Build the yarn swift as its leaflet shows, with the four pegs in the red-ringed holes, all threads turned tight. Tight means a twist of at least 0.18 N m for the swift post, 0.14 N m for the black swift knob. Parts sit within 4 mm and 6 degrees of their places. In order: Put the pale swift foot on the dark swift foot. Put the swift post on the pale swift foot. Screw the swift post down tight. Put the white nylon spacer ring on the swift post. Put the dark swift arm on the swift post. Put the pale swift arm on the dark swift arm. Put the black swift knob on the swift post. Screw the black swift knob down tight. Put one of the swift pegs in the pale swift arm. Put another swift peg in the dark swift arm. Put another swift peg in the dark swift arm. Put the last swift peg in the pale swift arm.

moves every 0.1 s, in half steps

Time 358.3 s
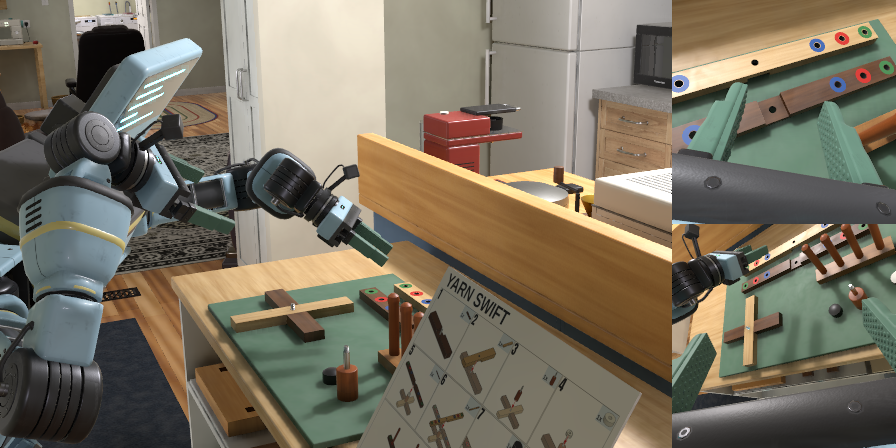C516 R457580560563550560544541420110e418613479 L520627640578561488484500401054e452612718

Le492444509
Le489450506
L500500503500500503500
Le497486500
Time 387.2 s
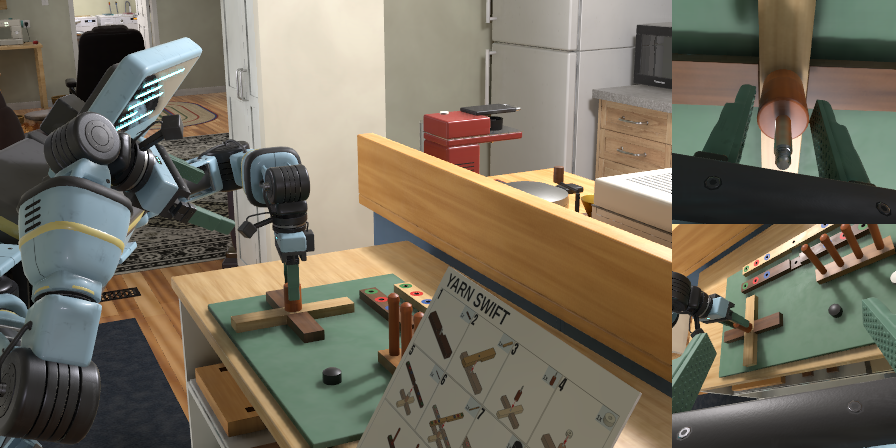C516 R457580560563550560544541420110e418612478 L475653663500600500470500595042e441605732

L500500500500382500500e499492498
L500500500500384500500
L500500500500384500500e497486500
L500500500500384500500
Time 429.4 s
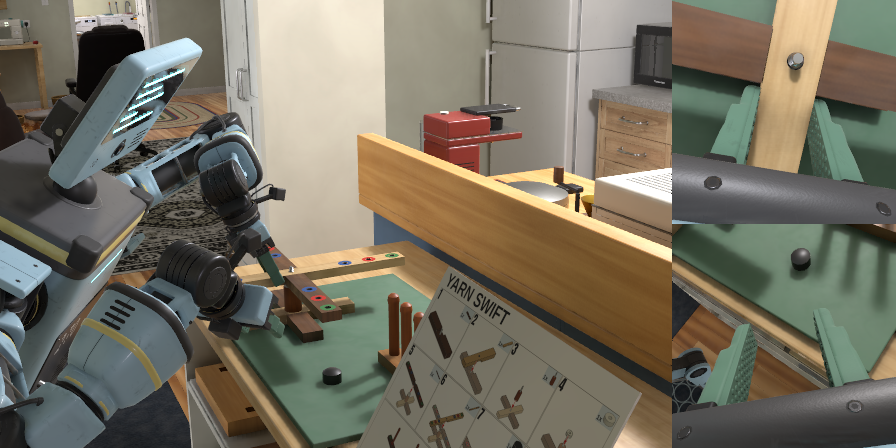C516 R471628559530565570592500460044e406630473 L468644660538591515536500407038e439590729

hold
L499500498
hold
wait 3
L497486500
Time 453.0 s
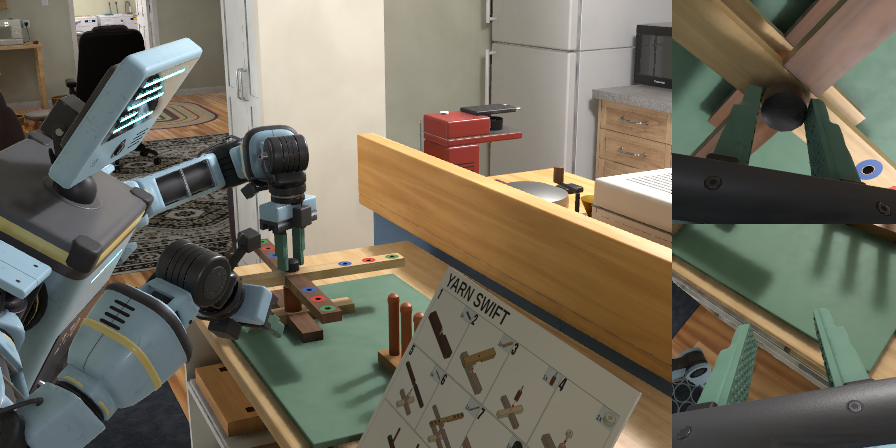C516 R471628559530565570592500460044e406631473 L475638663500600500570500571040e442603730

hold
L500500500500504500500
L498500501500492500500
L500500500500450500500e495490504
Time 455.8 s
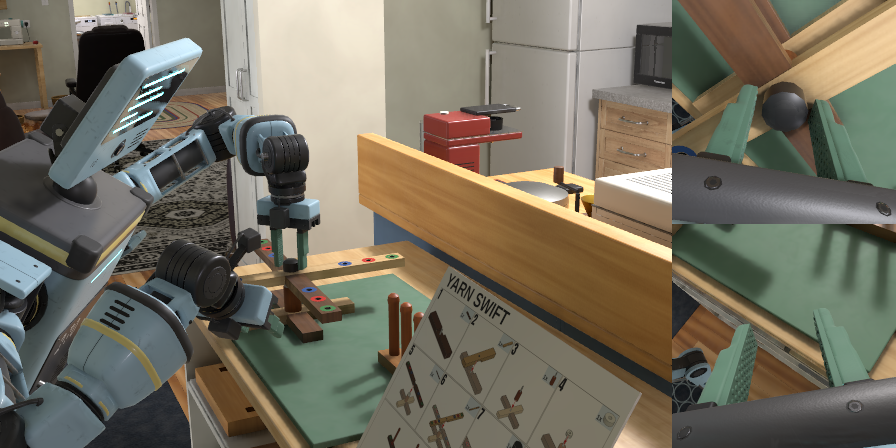C516 R471628559530564570592500460044e406631473 L475638663499600500595500467040e437586730

L500500500500390500460
L500498500502432499500
L500500500
hold
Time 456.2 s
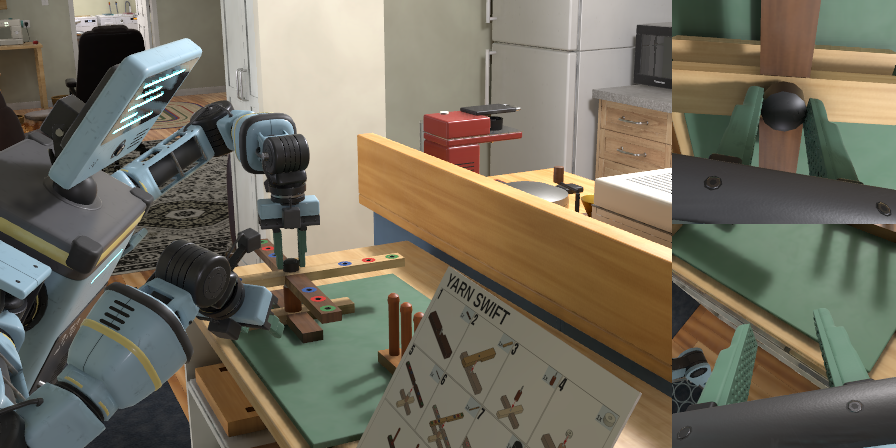C516 R471628559530565570592500460044e406631473 L475638663499600500598500520031e436584729

hold
L500500500500500500500
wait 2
L500502500500550500500
L500504500500600500500
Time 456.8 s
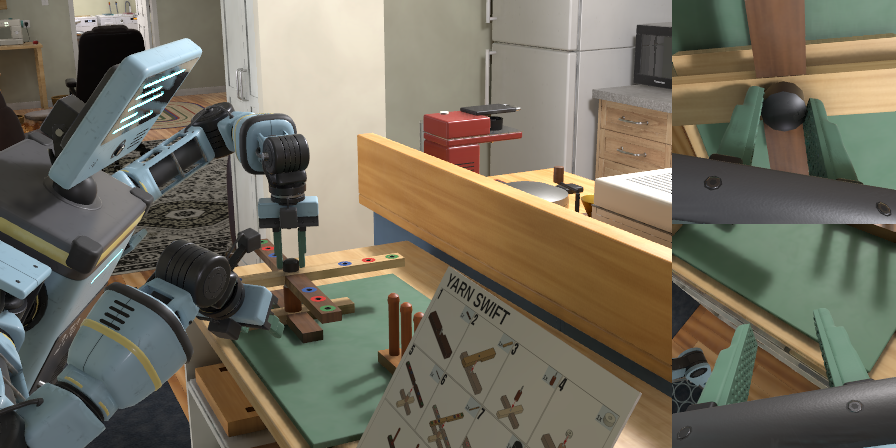C516 R471628559530564570592500460044e406631473 L475638663500600500600500494031e436585729

L500506500498616501500e505516504
L500506500498616501500
L500506500500618500500
L500506500500618500500
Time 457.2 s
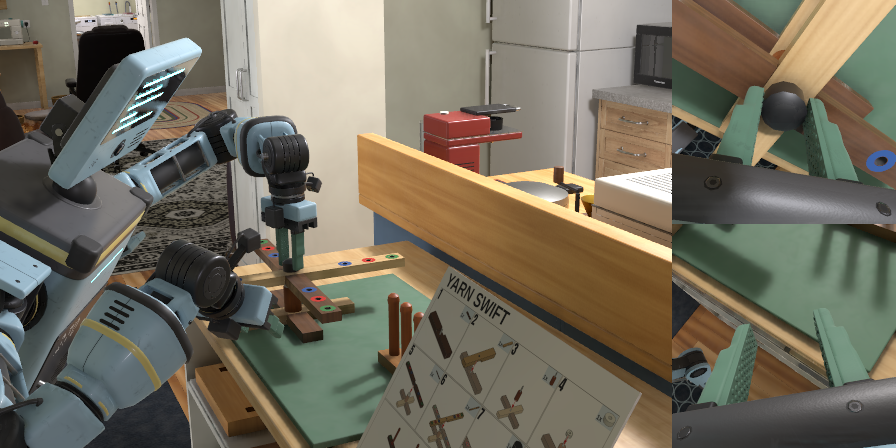C516 R471628559530564570592500460044e406631473 L475638663500600500559500419031e437588730

L499506498498620501500e504514502
L499506498498618501500
L499506498498618501500
L499506498498618501500
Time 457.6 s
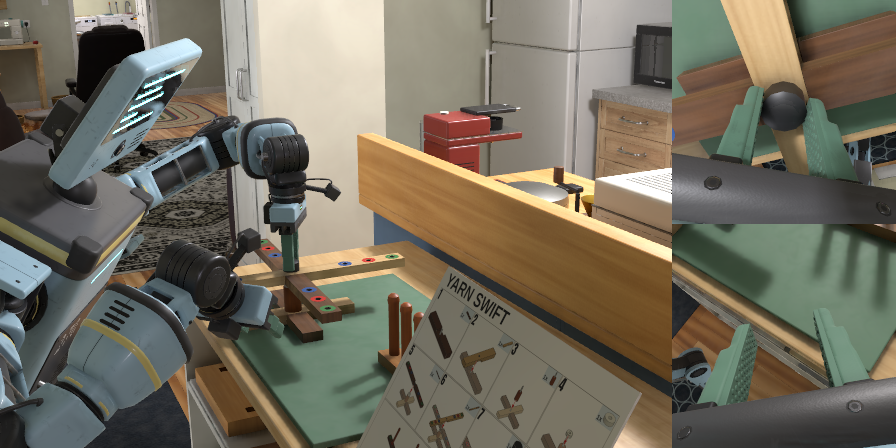C516 R471628559530565570592500460044e406631473 L475638663500600500474500404031e439592730

L499506498498618501500e504514502
L499506498498618501500
L499506498500618503500
L499506498500618503500e506514498
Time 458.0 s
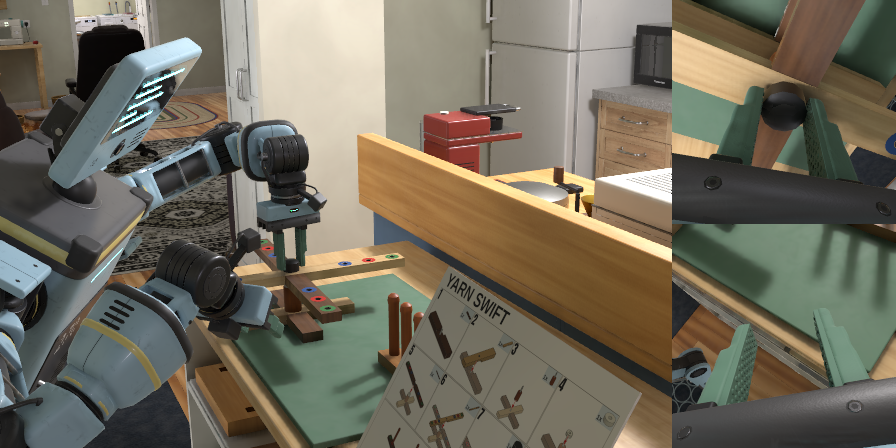C516 R471628559530565570592500460044e406630473 L475638663500600500409500459031e440595730

L499506498498620501500
L500506500498618501500
L500506500500618503500e502512503
L499506498500618503500
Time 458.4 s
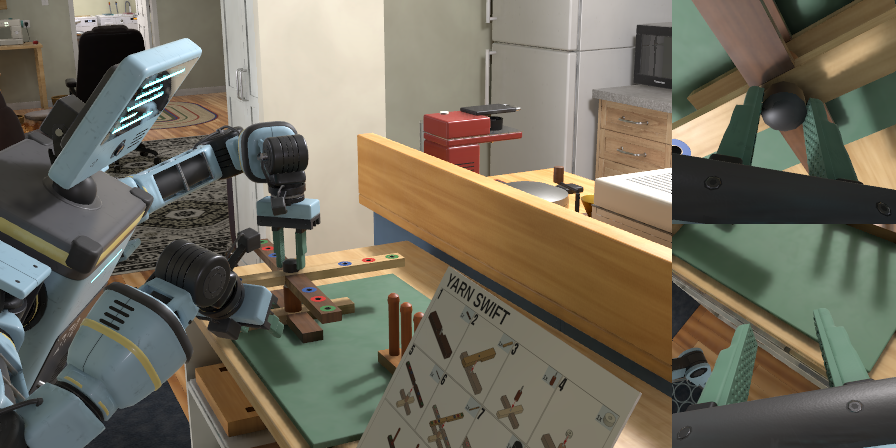C516 R471628559530564570592500460044e406631473 L475639663500600500411500546031e440597730

L499506498500618503500
L499506498500618503500e504512499
L499506498498618501500
L499506498500618500500
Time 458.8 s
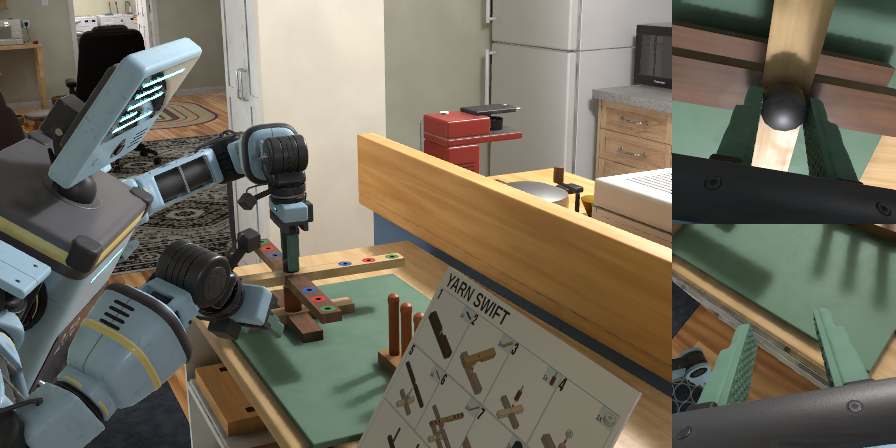C516 R471628559530565570592500460044e406630473 L475639663500600499479501598031e441600731

L499506498501618502500e506510495
L500504497501620502500
L499502498500620500500
L499502498500610500510e503508498
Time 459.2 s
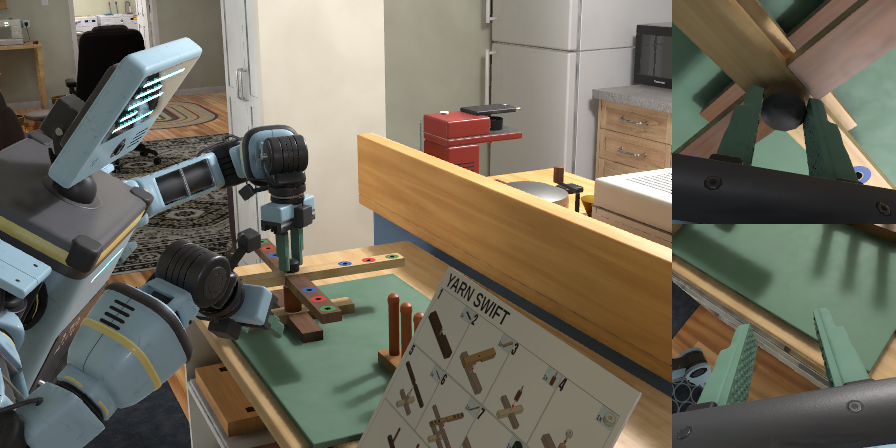C516 R471628559530565570592500460044e406630473 L475639663500600500562500578031e442603730

L500500497500570500509
L500500497500526500500
L500500500
L500500500500492500500
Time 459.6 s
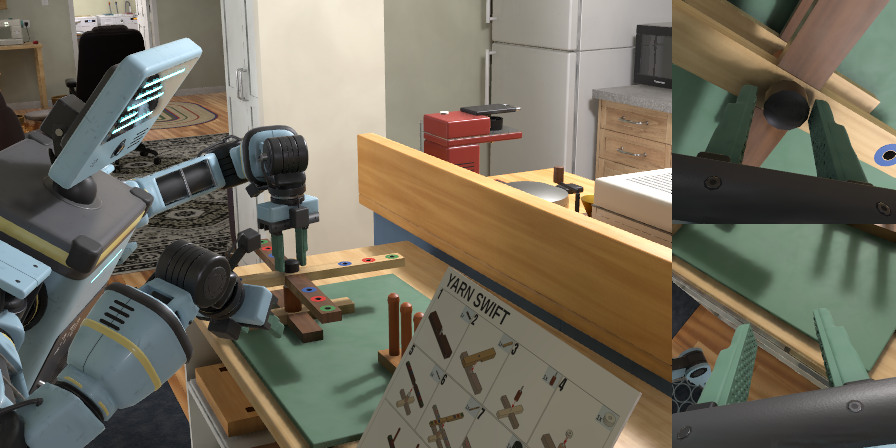C516 R471628559530565570592500460044e406631473 L475639663500600500577500564040e442603730

L500500500500450500500
L500500500500406500500
L500500500500388500500e497488500
L501500502500384500500
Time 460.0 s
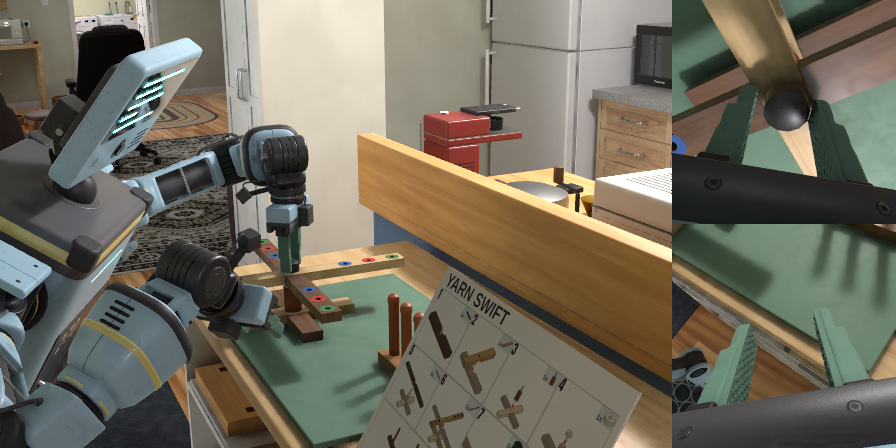C516 R471628559530564570592500460044e406630473 L475639663500600500519500598040e442602730

L501500502500384500500e496486501
L498500501500384500500
L498500501500384500500e496488501
L500500500500384500500
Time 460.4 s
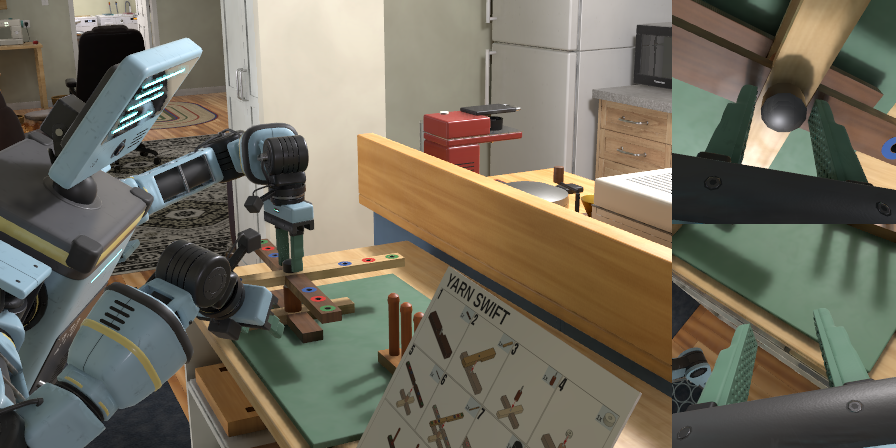C516 R471628559530565570592500460044e406631473 L475639663500600500437500577040e441599730

L500500500500384500500e496488501
L500500500500384500500
L500500500500384500500e496484498
L500500500500384500500
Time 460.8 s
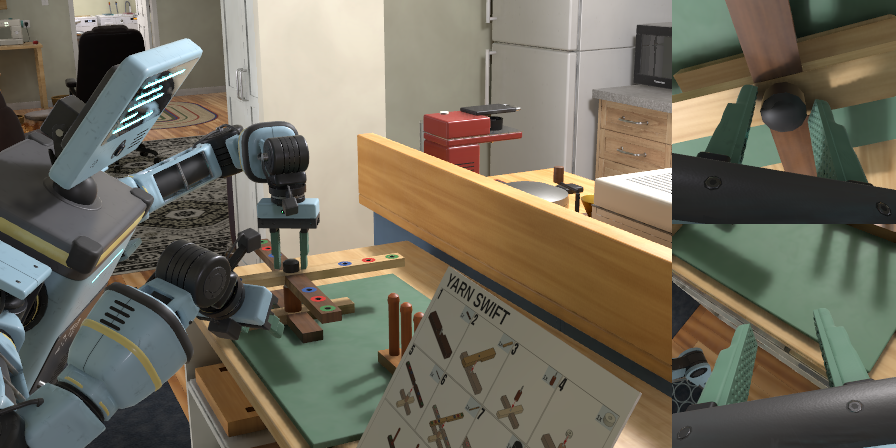C516 R471628559530565570592500460044e406631473 L475639663499600500400499500040e440596730

L500498500500382500500
L500500500500384500500e494486502
L500500500500384500500
L500500500502384499500
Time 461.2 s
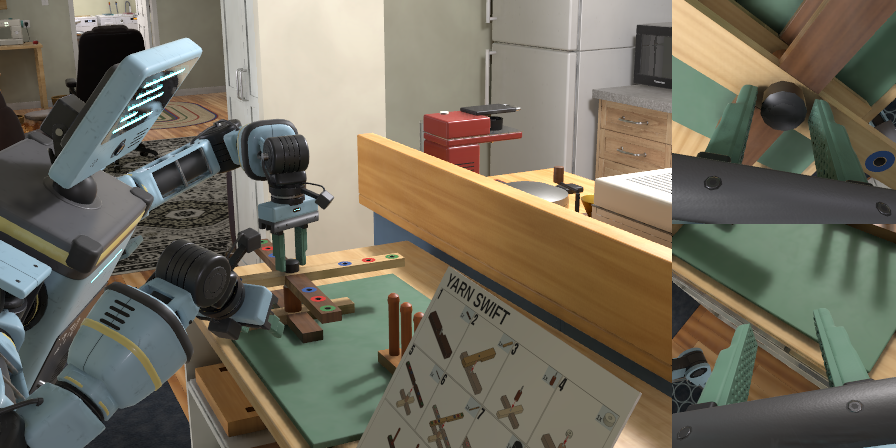C516 R471628559530564570592500460044e406630473 L475639663499600499437499423040e439594731

L500500500502384499500e496486498
L500500500500386500500
L500500500500384500500e494484499
L500500500500390500460
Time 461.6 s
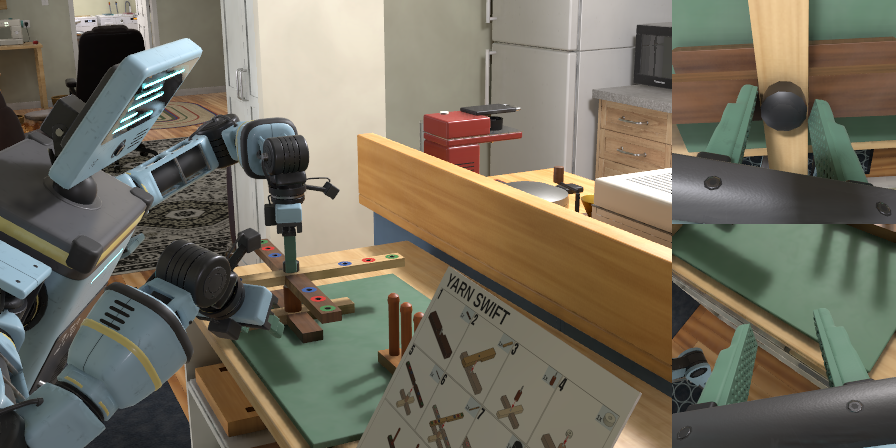C516 R471628559530564570592500460044e406631473 L475639663500600500518500402040e438591730

L500500500500432500500
L500502500501476502500
L500500500
L500500500500500500500
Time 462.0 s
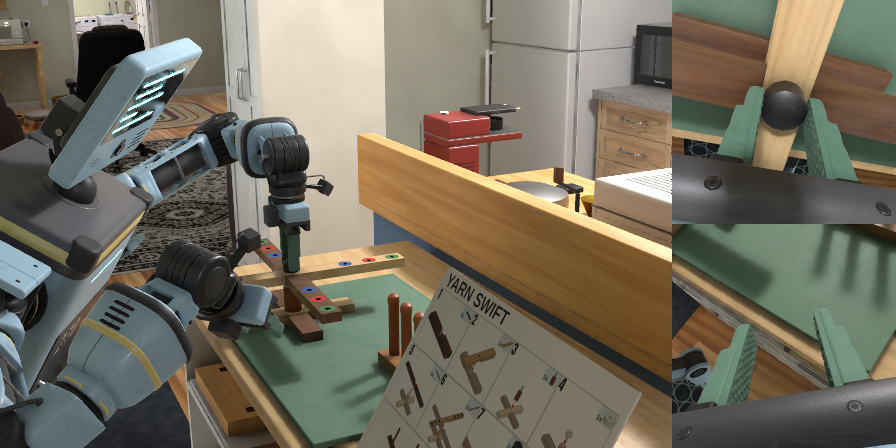C516 R471628559530565570592500460044e406631473 L475639663500600500537500407030e438590730

hold
hold
L500504500500540500504
L500506500500580500500e503508500
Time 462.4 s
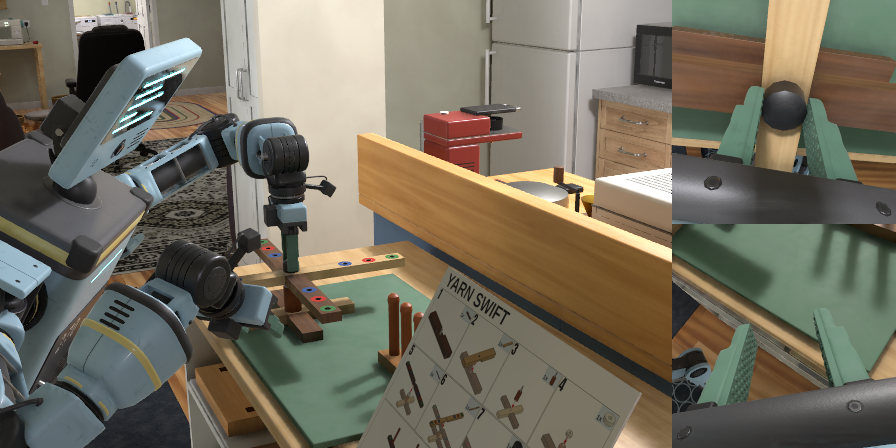C516 R471628559530564570592500460044e406631473 L475639663500600499518500402031e438591730

L500506500500594500500
L500506500500592500500
L500506500500594500500
L500506500500594500500e503508500
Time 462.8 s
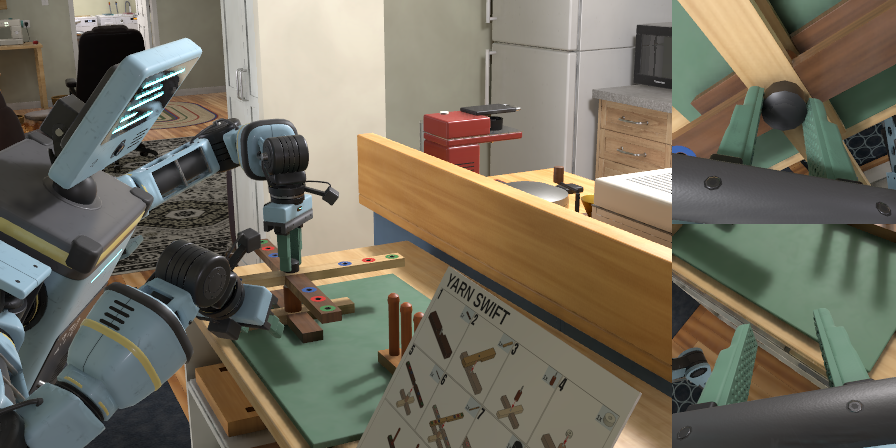C516 R471628559530565570592500460044e406631473 L475639663500600500450500413031e439593731

L500506500500594500500
L500506500500596500500
L499506498500594500500
L499506498500594500500e503510500
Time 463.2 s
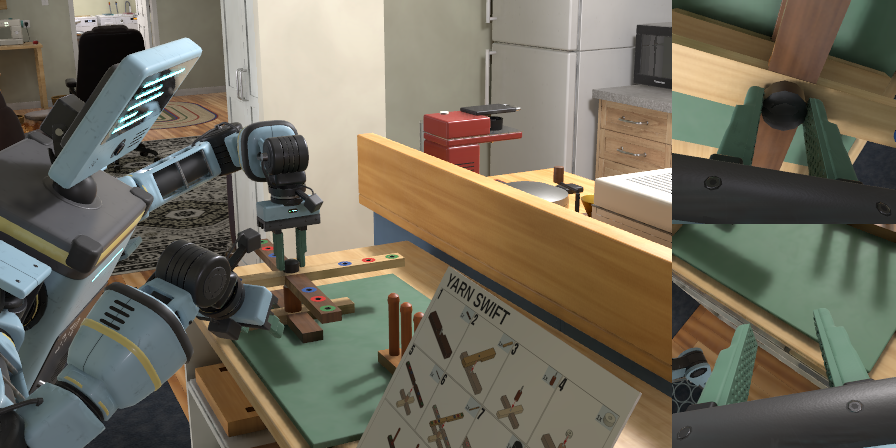C516 R471628559530565570592500460044e406630473 L475639663500600500406500467031e440595731

L499506498500596500500
L499506498500594500500
L499508498498594501500e503510500
L499510498498590501500
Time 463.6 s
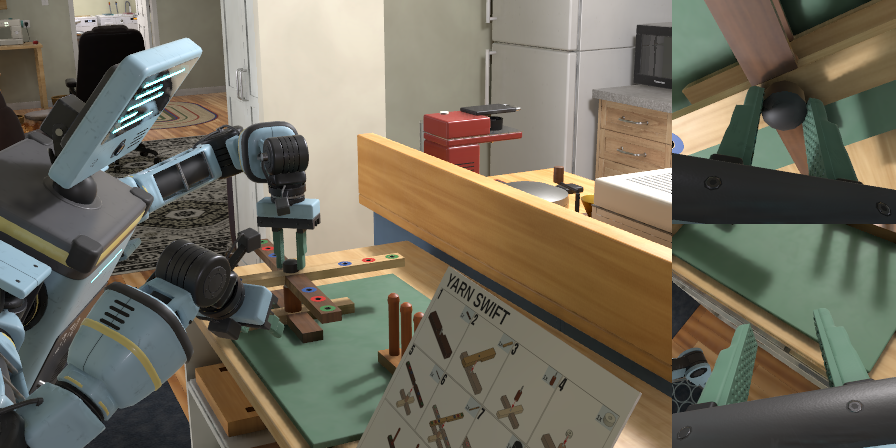C516 R471628559530564570592500460044e406631473 L475639663500600500407500536031e440597731

L499512498500570500500
L499514498500546500500
L499514498500536503500
L499514498500534503500
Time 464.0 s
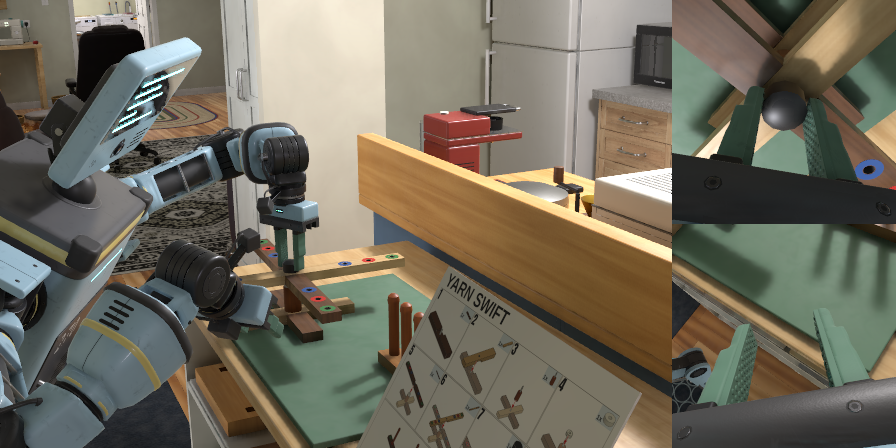C516 R471628559530564570592500460044e406630473 L475639663500600500425500566031e441598731

L499514498500534500500
L499514498500534500500
L499514498500534503500
L499514498500534503500
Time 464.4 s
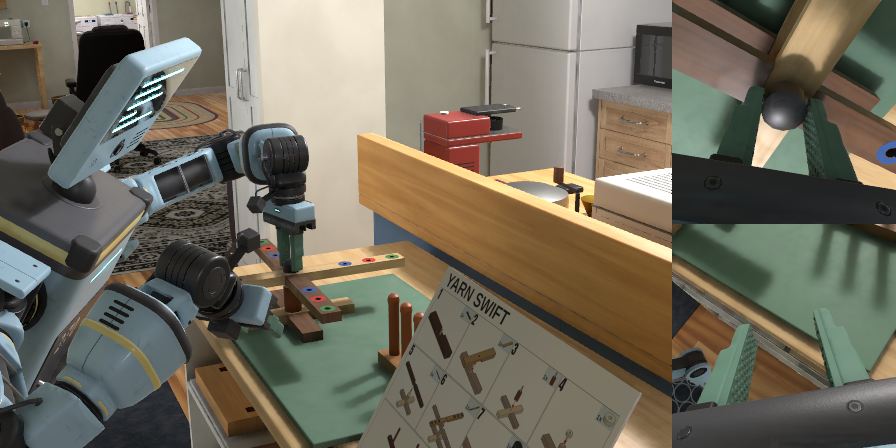C516 R471628559530564570592500460044e406630473 L475639663500600500442500582031e441599730

L499514498498534501500e500504500
L499514498500536500500e500502500
L499514498500536500500e500502500
L499514498501534502500e501506502
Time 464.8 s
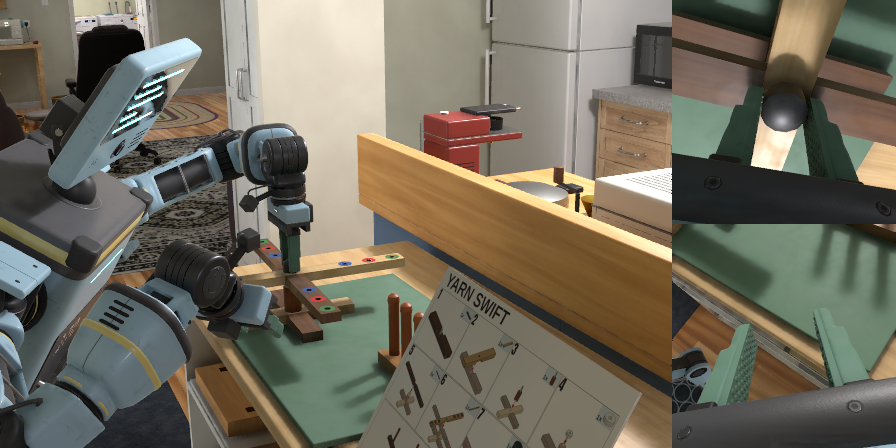C516 R471628559530564570592500460044e406631473 L475639663500600500463500593031e441599731

L499512498500526503504
L499512498500518503500
L500510500498514501500
L502510499500514500500
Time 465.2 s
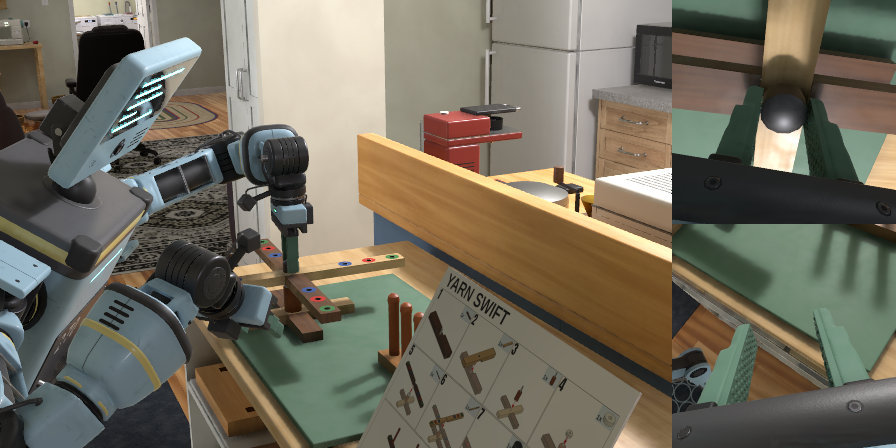C516 R471628559530564570592500460044e406630473 L475639663500600499475500597031e441600731

L502510499500514500500
L500510500500516500500
L499510498500522500500
L499508498501528502500
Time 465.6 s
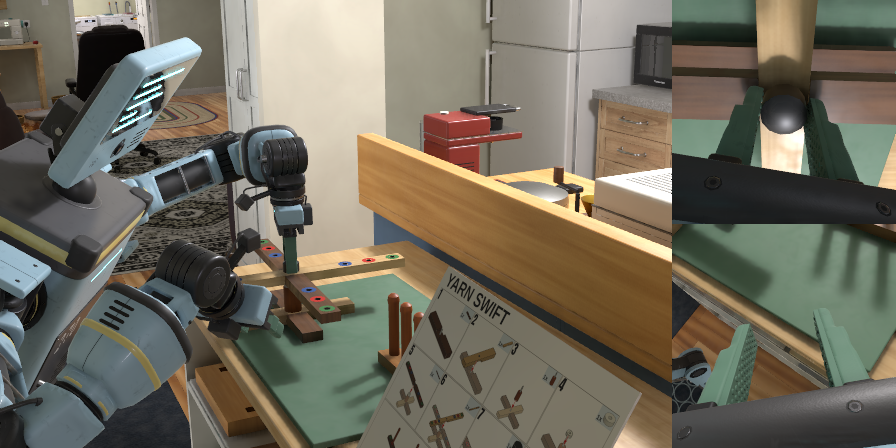C516 R471628559530564570592500460044e406630473 L475640663500600500487500599032e441600731

L502508499500522503500
L502508499
hold
hold
L502504499500502500490
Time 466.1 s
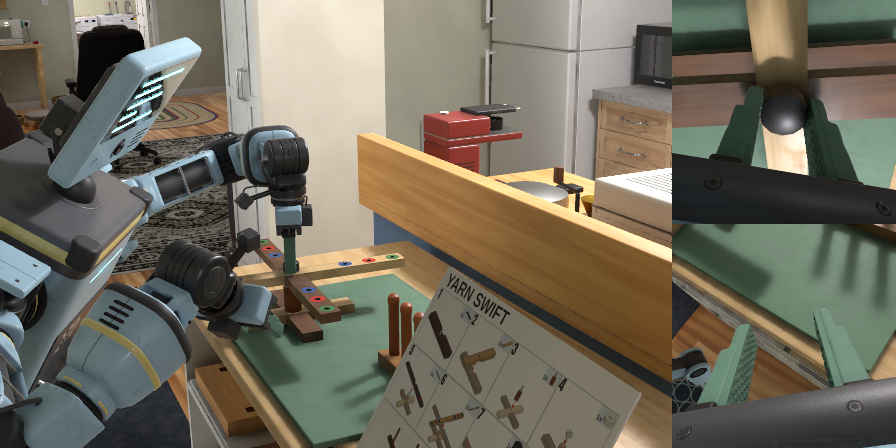C516 R471628559530564570592500460044e406630473 L475640663499600500493500600031e441601730

L502500499500502500511
hold
hold
hold
hold
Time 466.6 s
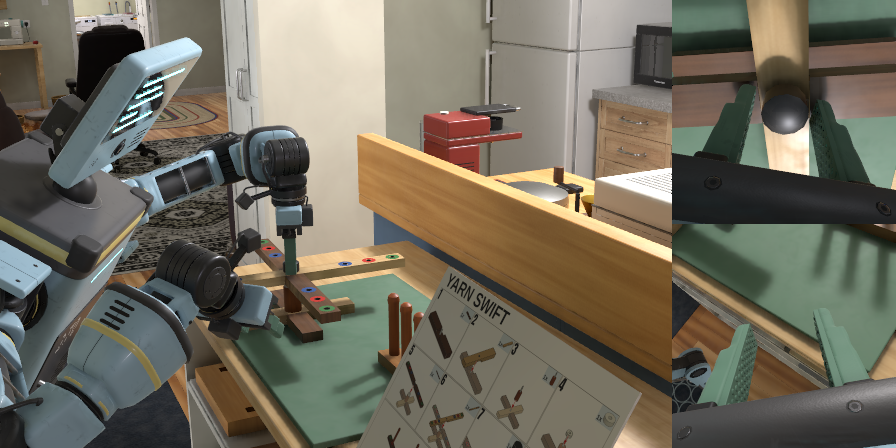C516 R471628559530565570592500460044e406630473 L475640663499600500494500600042e442601730

hold
L500484500
L500470500500498500500
L500468500500488503500
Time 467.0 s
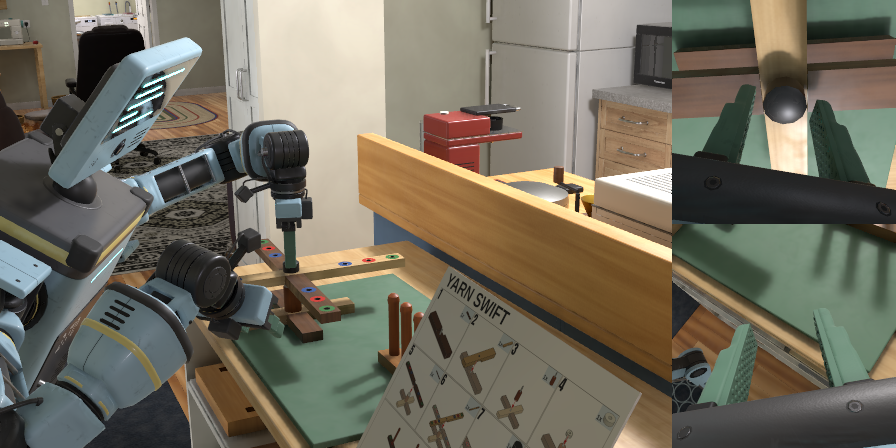C516 R471628559530564570592500460044e406630473 L475635663499600500492500600042e442600730

L500474497499476506500
L502478493499458508500e503480490
L504484489497442512500
L506486485494434515500
